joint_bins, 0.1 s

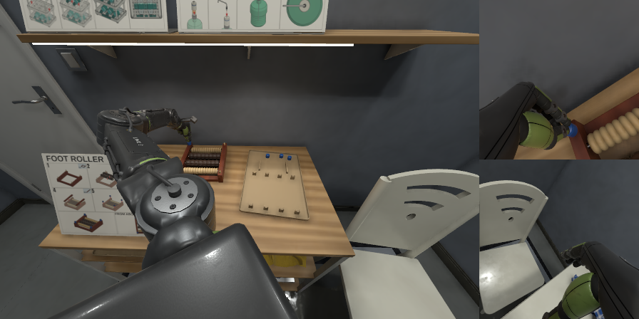R joints 107 50 -72 114 -100 98 -118, 453 -188 382, 0 0 -100, 100 0 0, 96, tips 15 -12 123, 21 106 124, 4 106 125, -13 107 122, -28 104 102. L joints 85 108 -113 54 106 -30 5, 152 858 90, 2 2 -100, -48 -88 -3, 0, tips 15 -39 124, 24 -48 125, 6 -47 124, -10 -41 62, -21 -40 56. Torso joints 365. Base. Head 62 42. Camera 59 74 601, 35 66 -67, 88 -47 0

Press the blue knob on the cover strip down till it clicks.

128 128 128 128 128 128 128 255 128 128 128 128 128 128 128 128 128 128 128 128 128 128 128 128 128 128 128 128 128 128 0 128 128 128 128 128 128 128 128 128 128 128 128 128 128 128 128 128 128 128 128 128
